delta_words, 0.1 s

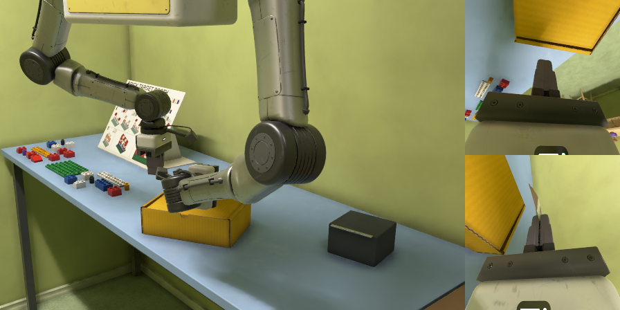R -35 401 1190, 40 17 90, 6 -99 16, 0. L -201 416 1329, 0 100 0, -35 0 -94, 0. Base. Camera 556, 0 27 96, 100 -1 0

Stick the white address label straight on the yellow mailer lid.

R left 47 down 5 away 19 ccw 3 close 1 L right 0 B500500500
